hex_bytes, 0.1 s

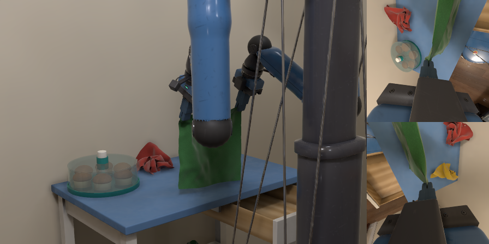R 182 319 1782, -24 90 36, -55 -43 72, 2. L -3 317 1639, -25 90 36, 55 44 -71, 2. Base. Camera 1401, -1 20 98, 100 3 0

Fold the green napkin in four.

800800800800800800FFF800800800800800800F71800800800
